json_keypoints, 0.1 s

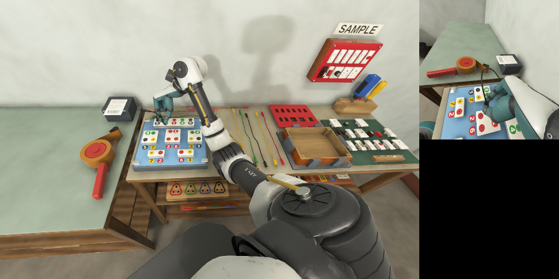R 550 -205 149, -28 36 -89, 89 45 -10, 0, tips 15 35 124, 16 54 126, 7 45 63, -10 42 57, -22 41 52. Base. Head -38 46. Camera 96 -53 578, 48 -42 -77, -61 -79 5
{"arm": {"points": [583.3, -248.7, 256.0, 540.9, -210.0, 150.2, 558.8, -200.8, 148.3], "thumb": [15.0, 34.5, 123.9], "index": [16.2, 54.4, 125.5], "middle": [6.6, 45.2, 63.5], "ring": [-10.4, 42.1, 56.7], "little": [-21.7, 41.2, 51.7]}, "base": [0.0, 0.0, 0.000], "head": [-0.662, 0.806]}

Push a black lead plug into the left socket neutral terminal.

{"arm": {"points": [614.7, -213.2, 234.4, 563.0, -167.2, 135.8, 579.5, -154.8, 135.1], "thumb": [18.1, 60.0, 113.2], "index": [21.2, 29.2, 113.4], "middle": [6.6, 45.1, 63.3], "ring": [-10.6, 42.4, 56.5], "little": [-21.1, 40.6, 52.2]}}
